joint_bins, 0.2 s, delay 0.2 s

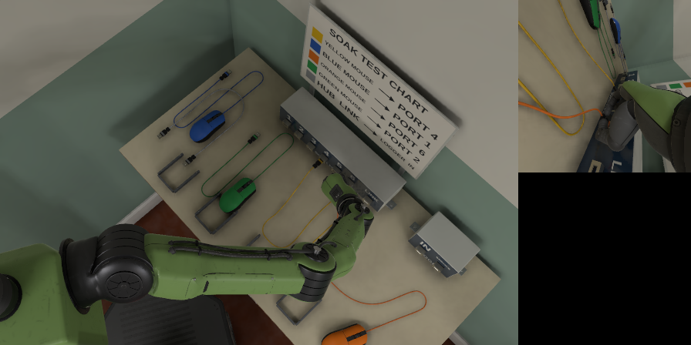R joints -39 62 53 29 17, 236 -678 37, 26 -52 -81, 87 49 -3, 2, tips 20 34 106, 19 58 107, 6 45 63, -10 43 56. Torso joints 806. Base. Camera -136 -347 1376, 34 -8 -94, -27 -96 -1

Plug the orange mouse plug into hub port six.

123 131 133 126 133 0 128 128 128 128 128 128 128 128 128 128 128 128 128 128 128 128
